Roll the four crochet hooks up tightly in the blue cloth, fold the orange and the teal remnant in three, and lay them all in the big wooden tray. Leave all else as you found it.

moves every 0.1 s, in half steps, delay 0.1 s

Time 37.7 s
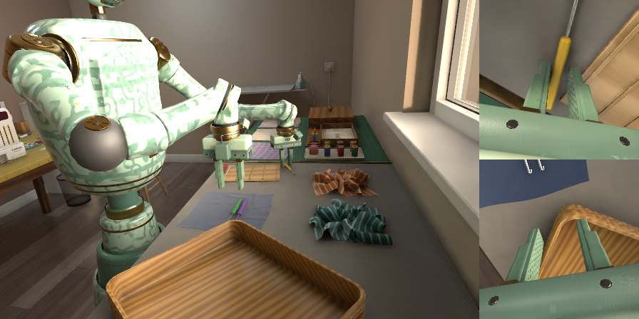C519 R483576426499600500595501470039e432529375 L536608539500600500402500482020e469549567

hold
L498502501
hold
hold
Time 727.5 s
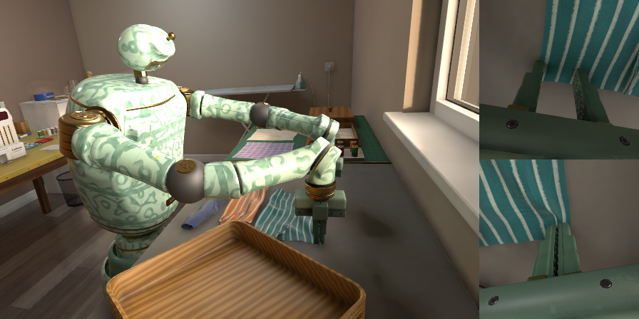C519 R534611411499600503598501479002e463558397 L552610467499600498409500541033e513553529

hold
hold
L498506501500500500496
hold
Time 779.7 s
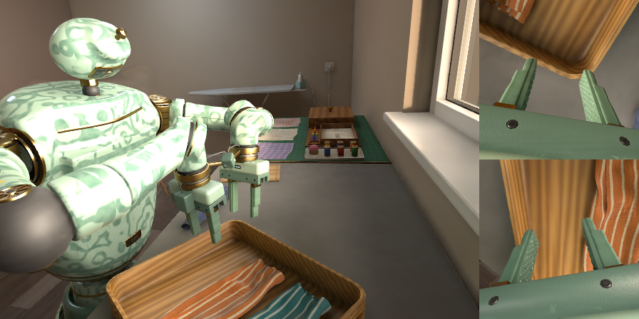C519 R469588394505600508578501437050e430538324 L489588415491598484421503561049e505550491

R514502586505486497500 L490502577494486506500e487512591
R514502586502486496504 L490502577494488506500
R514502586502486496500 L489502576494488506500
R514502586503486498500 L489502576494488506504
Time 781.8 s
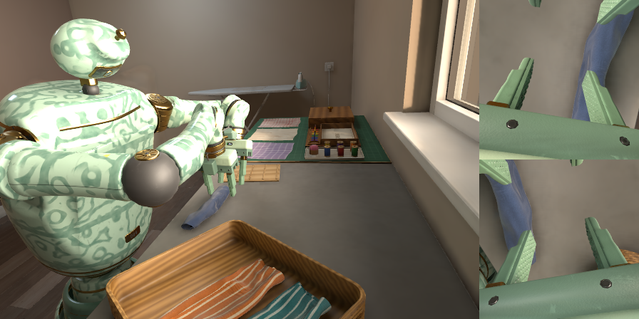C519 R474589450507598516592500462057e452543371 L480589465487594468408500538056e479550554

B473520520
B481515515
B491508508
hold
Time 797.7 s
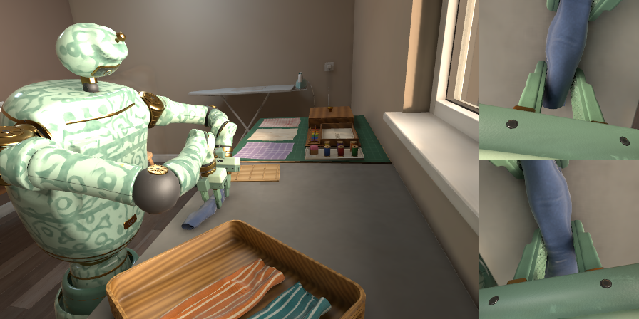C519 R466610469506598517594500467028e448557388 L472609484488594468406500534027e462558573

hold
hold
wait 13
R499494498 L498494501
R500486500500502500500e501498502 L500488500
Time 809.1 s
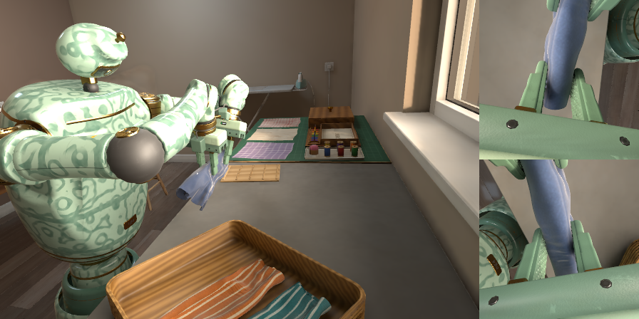C519 R467575453497598522589513456027e446535374 L474574468473593475411486544025e482545551

R496492464500508500500 L500492462501508502500
R496494464500508500500 L500494462500508500500
R496496464501508502500 L500496462500508500500
R498498466500506500500 L500498462500508500500
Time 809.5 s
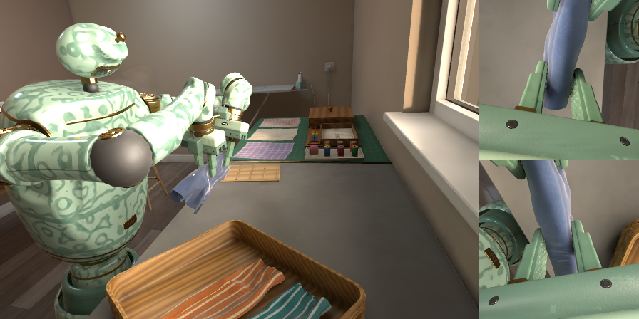C519 R466573445497597522586514451027e443533367 L475573459471593477414485550025e486544542

R496498464500506500500 L500498462500506500500
R496498464498508501500 L499498461498506501500
R496498464498508501500 L499498461498508501500
R496498464500508500500 L499498461500508500500
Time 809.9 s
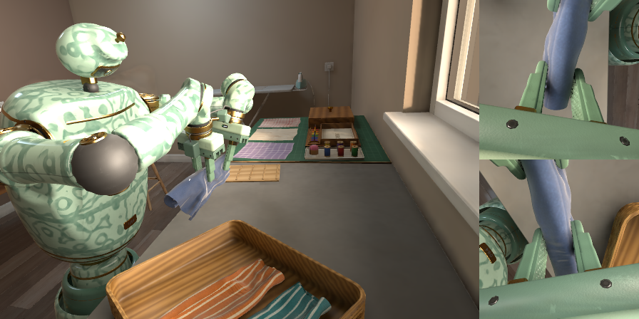C519 R466573437498597522583514446027e439533360 L475573451469593479417485554025e489544533

R496498464500508500500 L499498461500508500500
R496498464500508500500e480508472 L499498461500508500500
R496498464500508500500 L499498461500506500500
R495498463500508500500 L499498461498506501500
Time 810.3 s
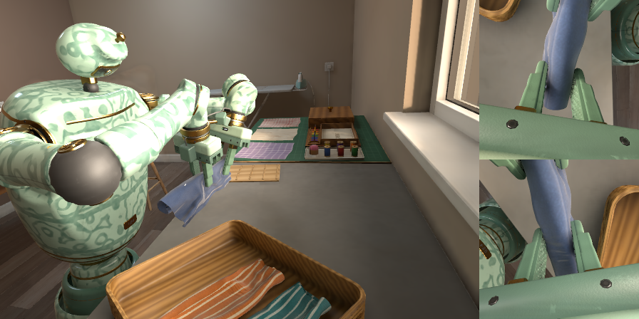C519 R465573429499597523580515442027e435533354 L475572443467593481421484559025e491543523

R495498463500508500500 L499498461498508501500
R496500464500508500500 L499498461500508500500
R496500464501508502500 L499498461500508500500
R495500463501508502500 L499498461500508500500
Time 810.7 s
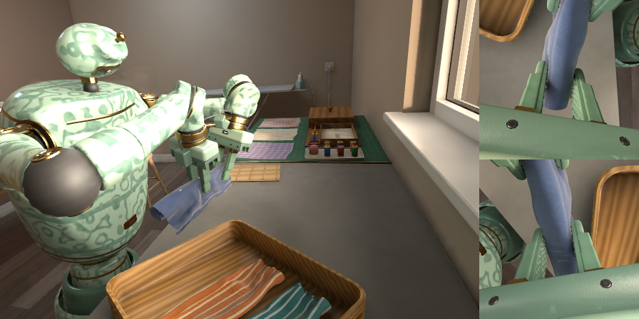C519 R464573421500597523576515437027e429534348 L475572434466593483424483563025e491543513

R495500465500508500500 L497500462500506500500e496506455
R495500465500508500500 L497500462498506501500
R495500465498508501500 L497502462498508501500
R495502465498508501500 L497502462500508500500
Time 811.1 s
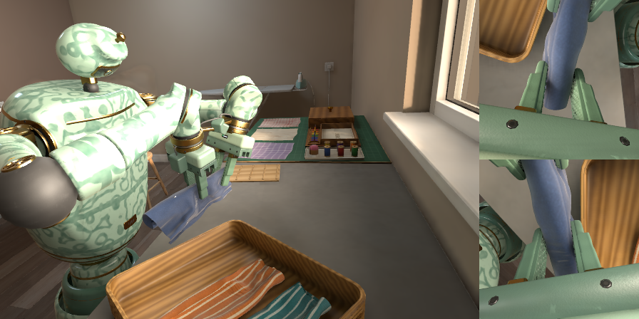C519 R463573413500597524572516433027e424535342 L475573425464592485428483567025e490543504

R495504465500508500500 L497504462500508500500
R495504465500508500500 L497504462500508500500
R495504465500508500500 L497506462500508500500
R495506465500508500500 L495506463500506500500
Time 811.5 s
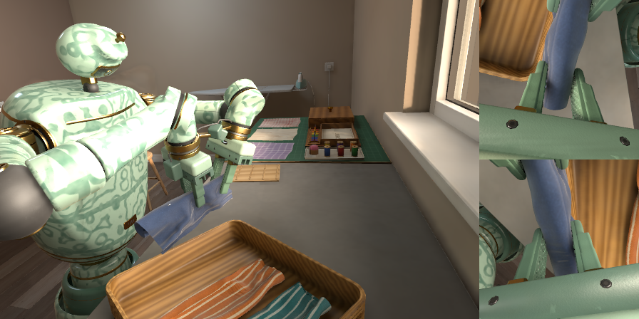C519 R462574406501597524568517429027e418535338 L475574417463592488432482571025e488542494

R493506467500508500500 L495506463498506501500
R493506467500508500500 L496506464498508501500
R495506470500508500500 L498506466499508498500
R496506474500506500500 L498504471499506498500
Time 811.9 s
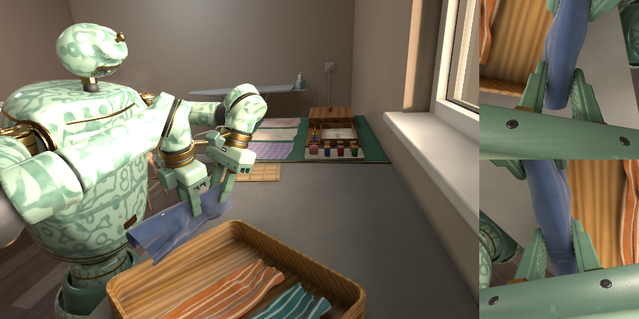C519 R461576398502597524564517425027e412536334 L474575409462592490437482575025e485542485

R497502481500504500500 L497502481500504500500
R497500488500504500500 L497502488
R498500494 L498500494
L499500498
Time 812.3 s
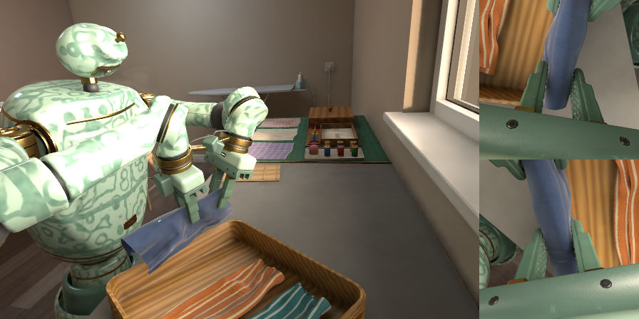C519 R461577395503597525562518423027e408537332 L474576405462592492438482577025e482542479

hold
hold
hold
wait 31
R498502501 L498502501
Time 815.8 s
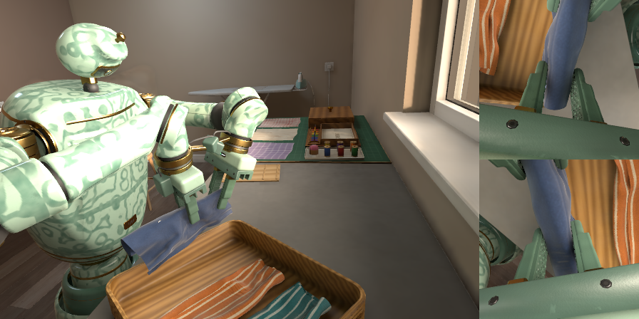C519 R461577394503597524562517423027e408537331 L474576405462592491438482576025e482542479

R498508501 L498508501
R498514501 L500514500
R499518503 L500518500
R499518503 L498518501
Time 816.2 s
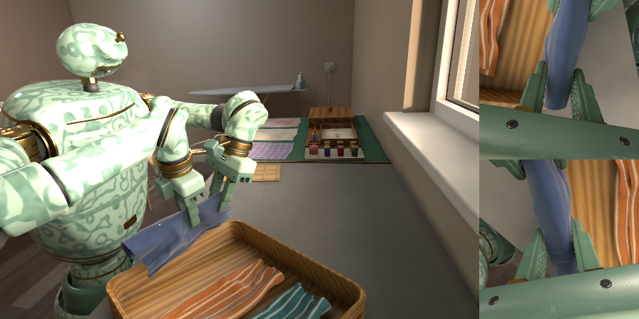C519 R461579394503597524562517423027e408538331 L474579405462592491438482577025e482543479

R498518501 L498518501500502500500
R498518501501500502500 L498518501
R498520501 L497518499500500500500
R500520500 L500518500
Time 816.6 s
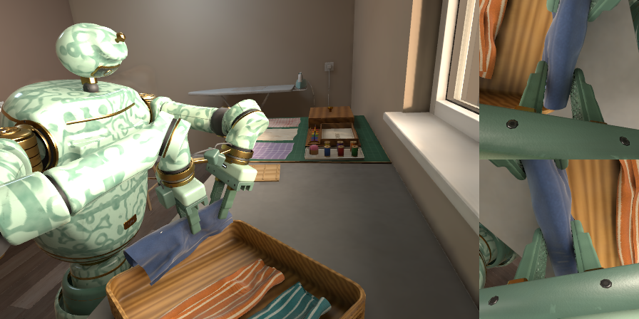C519 R461583395502597525562518424027e407541331 L474583405462592492439481577025e481546479

R498518501 L498518501
R498518501 L498518501
R498518501 L500518500
R500518500 L500520500
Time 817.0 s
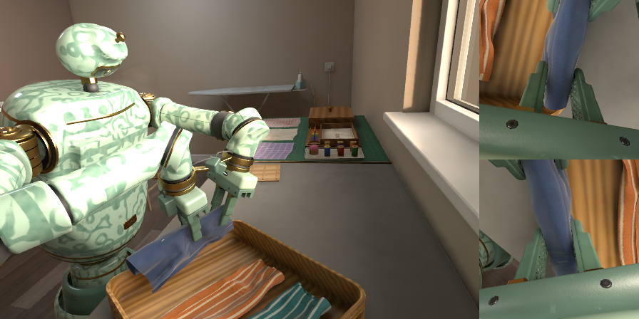C519 R461588395502597525562518424027e407544331 L474587405462592492439481577025e481549479

R500520500 L499520498500500500500
R501518497 L501518497
R502518496 L502518496
R502518496 L502518496
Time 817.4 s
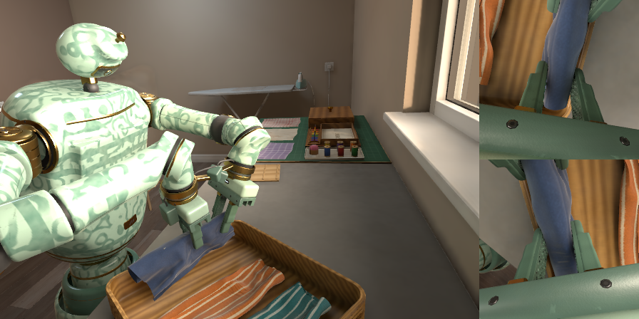C519 R461592394502597525562519424027e407546331 L474591404462592492439481577025e480552479

R502518496497500499500 L502518496497500499500
R505516492496500498500 L505516492496500498500
R506516491495500496500 L506516491495500496500
R506516491495500496500 L506516491494500494500
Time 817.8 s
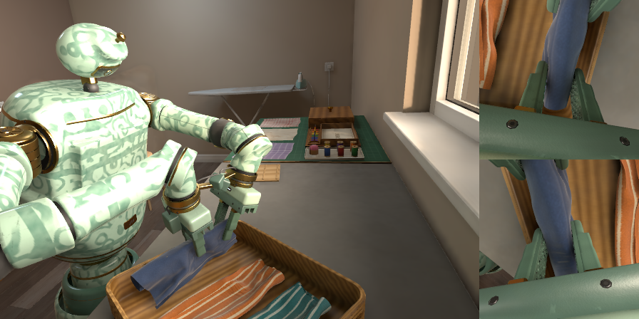C519 R462596393503597524562517423027e406548332 L475596403462592491439483577025e479554478

R506516491495500496500e499516503 L506516491494500494500
R508514490494500494500 L508514490494500494500
R507514489491500494500 L507514489494500494500
R507514489491500494500 L507514489491500494500
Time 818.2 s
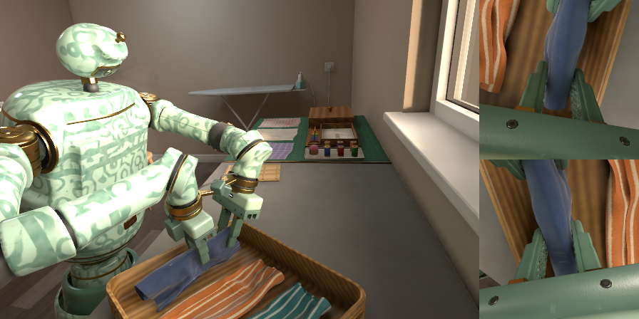C519 R464600391506598520563511423027e406551332 L477599401466593487438488578025e478557478

R508514490491502494500 L508514490491500494500
R510514489491502494500 L510514489491500494500
R509514487493500493500 L509514487491500494500
R507512489494500494500 L505512490493500493500
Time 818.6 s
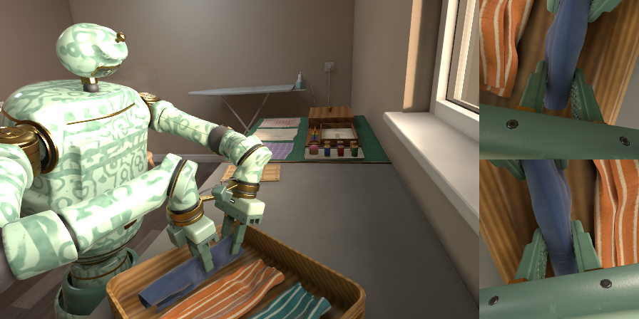C519 R466603388511598514563504422027e406552332 L479603398470594481438496578025e478560478

R505510492492500495500 L505510492494500494500
R504508495 L504508495495500496500
R502504496496500498500 L502506496496500498500
R501502497498500497500 L501502497
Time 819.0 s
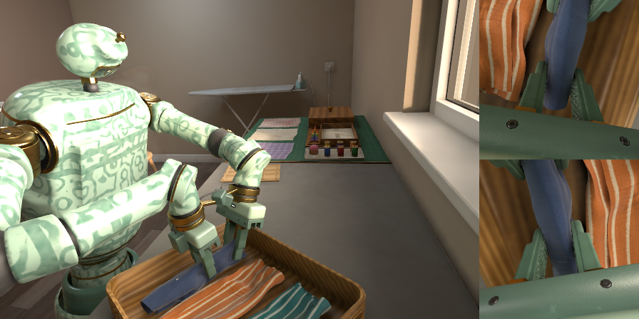C519 R467606386513599510563499422027e406554332 L480605397473594478437501578025e477562478

hold
hold
hold
hold
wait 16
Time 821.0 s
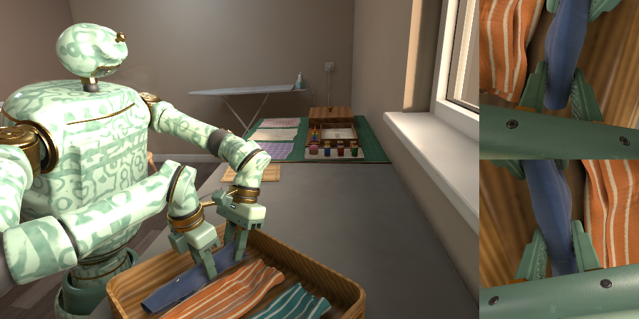C519 R467606386515598509563498423027e405554332 L480605396473594477438501578025e477562478

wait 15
L500500500499500498500
R500502500 L500502500
R500504500499502498500 L501504502499500498500
R500504500 L501504502496500498500
R500502500497500499500 L500504500
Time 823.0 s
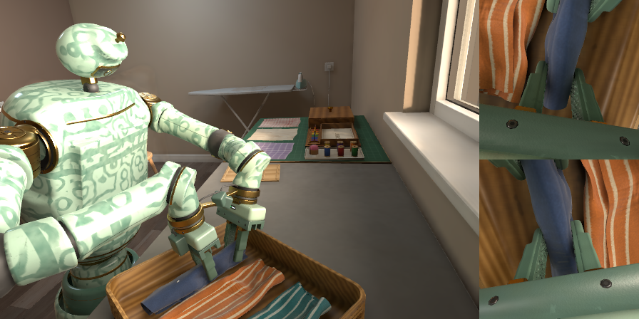C519 R467607386515598509563497422027e405554332 L481606396474594477438502578025e477563479

R498504501 L500504500
R498504501 L498504501
R497504499 L498504501
hold
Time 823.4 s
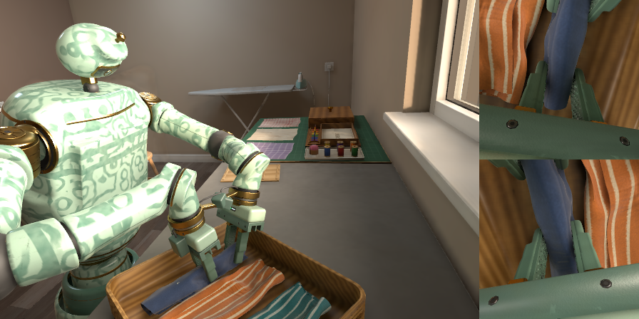C519 R467608386515598508563497422027e405555333 L481607396475594476438504578025e477564479

R500502500 L500502500
hold
hold
hold
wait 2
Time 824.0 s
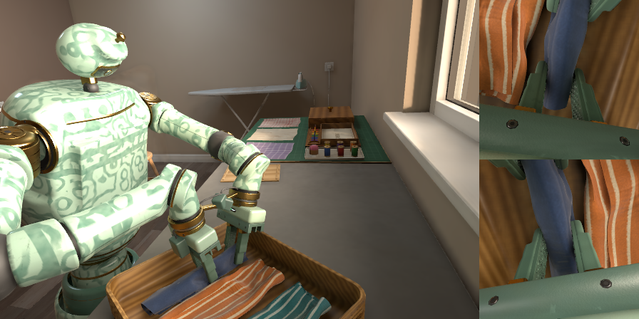C519 R468608386515598508563497422027e405555333 L481608396475594475437504578025e477564479

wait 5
R498498501500502500504 L498496501502500499505
R497498502500502500505
L497496502
hold
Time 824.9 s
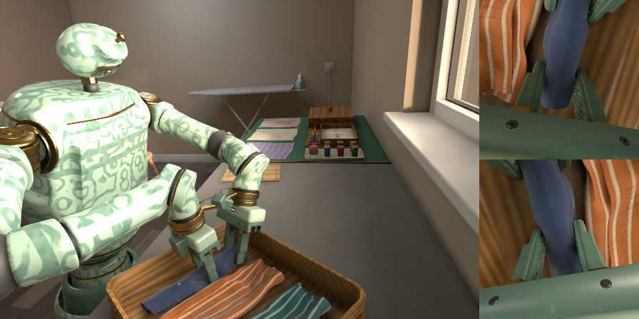C519 R467608386515598508562497422032e405555333 L481607396475594476437503578030e477564479

hold
hold
hold
hold
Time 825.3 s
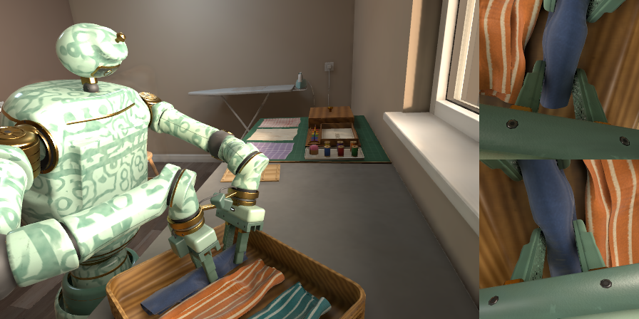C519 R467608386515598508562497422032e405555333 L480607396475594476438503578030e477564479

hold
hold
hold
hold
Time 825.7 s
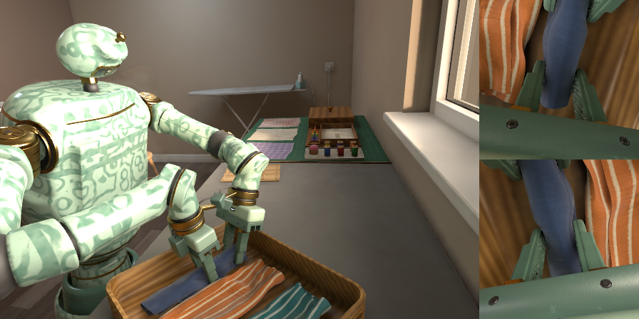C519 R467608386515598508562497422032e405555333 L480607396475594476437503578030e477564479

hold
hold
hold
hold
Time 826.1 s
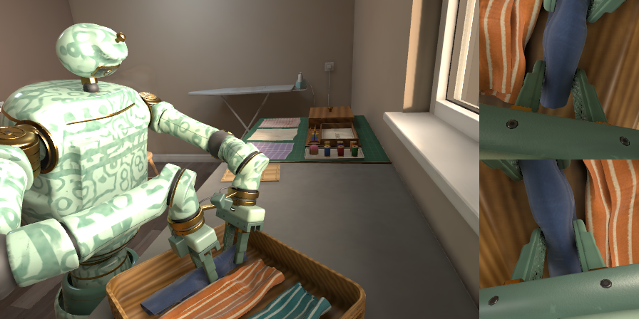C519 R467608386515598508562497422032e405555333 L480607396475594476437503578030e477564479

hold
hold
hold
hold
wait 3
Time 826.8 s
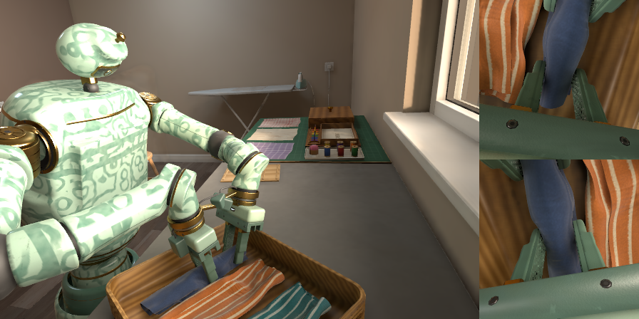C519 R467608386515598508562497422032e405555333 L480607396475594476437503578030e477564479

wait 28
R498498501500500500503 L498498501500500500504
hold
R498498501500500500503
R498498501 L499498503
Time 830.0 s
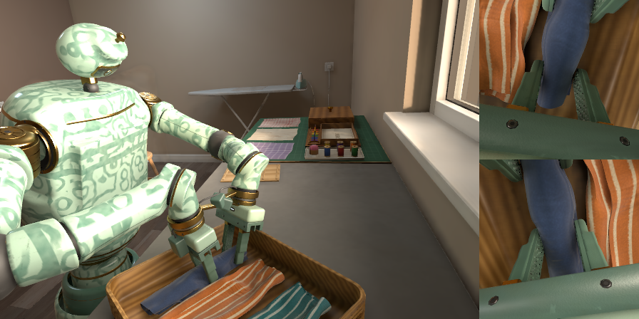C519 R467608386515598508562497422035e405555333 L480607397475594476437503578034e477564479

R498498501499500498503 L499498503500500500506
hold
R497498502500500500503 L498498501
hold
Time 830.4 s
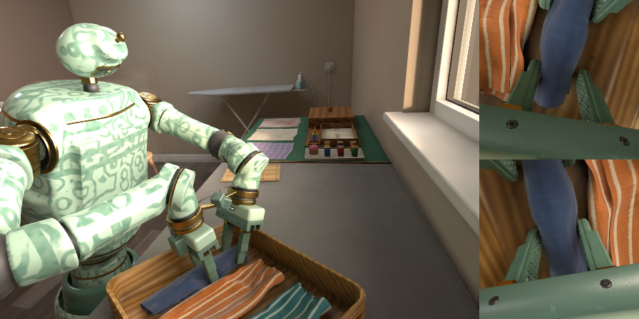C519 R467608386516598508562496422041e405555332 L480607397475594476437503578040e477564480

R499498503500500500503 L497498502500500500506
R499498503
hold
hold
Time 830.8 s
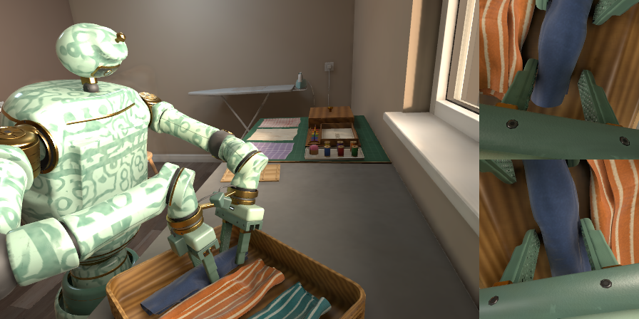C519 R467608387516598508562496422047e405555333 L480607397475594476437503578046e477564480

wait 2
R499490498502498499503 L500490500500500500503
R501480497 L502482499
R502470499500498500500 L502470499
R502462499 L502462499
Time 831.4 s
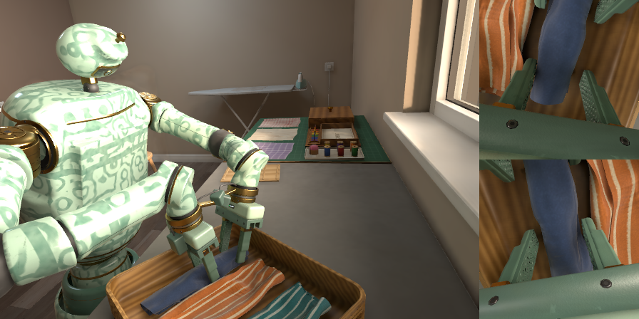C519 R467606386516598509563497422050e405554332 L480605397475594476437503578049e478563480

R500460500 L500458500
R498460501 L498460501500500500503
R497464499501500502503 L500464500501500497500
R496468498499500503506 L501468502502500496503
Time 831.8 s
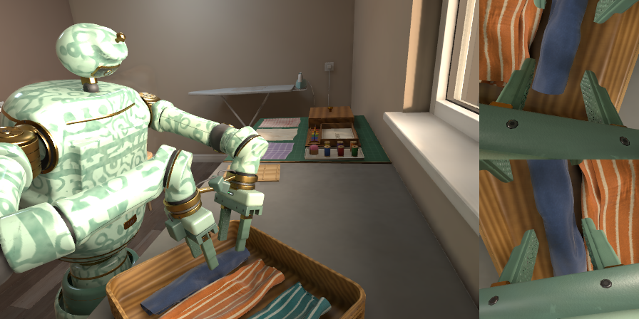C519 R467598386516598508563496423050e406549332 L480597397475594476437503578052e479558479

R491470494497500502500 L501470502502500496500
R487470491497500502500 L502472503502500496503
R483470487 L503472505504500495500
R479472485499500503505 L503472505504500495503
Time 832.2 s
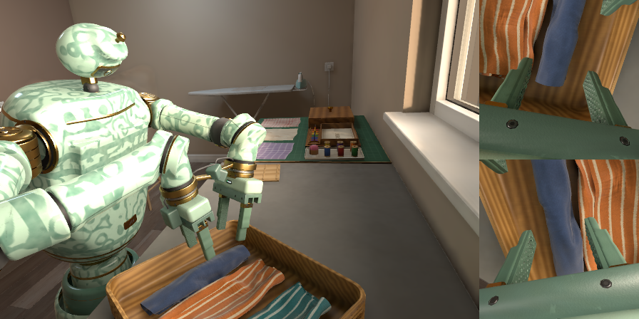C519 R466591385514599507563496423056e406545331 L481590397478595478437504578058e480553479

R477472482498500504500 L502472503502500496500
R474474481498500504503 L505474504502500496503
R470476479498500504500 L506476506504500495500
R465478475498500504503 L506480506504498495500
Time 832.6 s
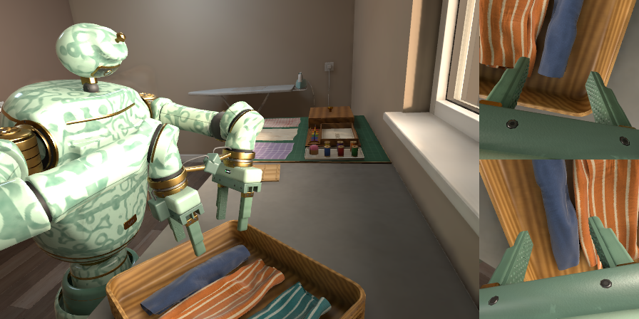C519 R461585381512599506563497423064e401541329 L482585398481596480438504578064e481549478

R463480471 L506480506502498496500
R463482471497500502500 L507482507502500496504
R466486472 L507486507504500495500
R468490475499500503503 L506490506
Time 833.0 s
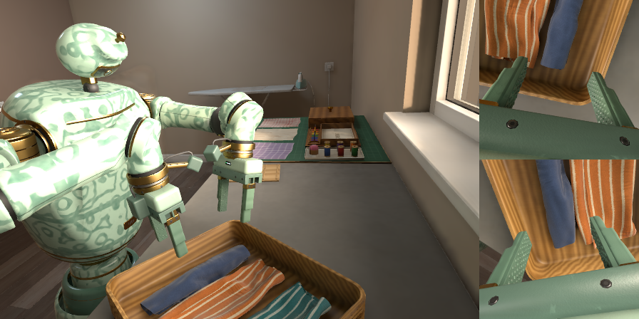C519 R453581375511599504563497423067e393538326 L484581399484597482437504578068e481545478

R474492481499500503500 L505492504502500499500
R483494487 L502494503502500499500
R491496494
R496498498
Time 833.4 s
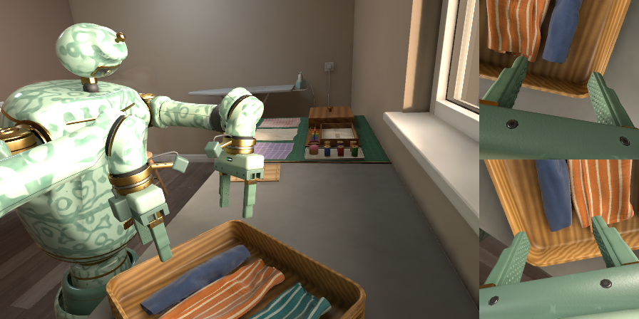C519 R448579371509599504564497423070e386537325 L485579400486598484437504578068e481543478

hold
hold
R493494500500500500503 L500494514501498497504
R484488501498500501508 L499488532501496497509
